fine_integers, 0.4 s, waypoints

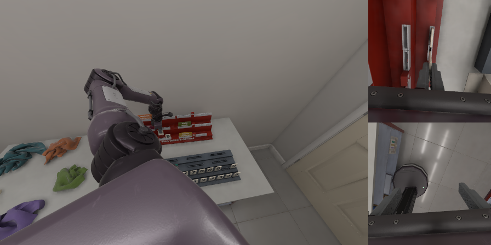R 398 -320 444, 0 0 -100, 0 -100 0, 110. L 262 640 151, 0 0 -100, -43 -90 0, 3. Base. Head 57 46. Camera 98 69 839, 37 58 -73, 84 -55 0
39820,-31952,44401,-31408,-7,29,11000,26234,63998,15140,-30631,6947,24,293,0,0,0,9937,8106

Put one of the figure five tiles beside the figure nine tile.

39831,-31955,44402,-31396,-15,12,11000,26357,63964,13610,-30631,6946,26,0,-4,2,-3,9923,8107
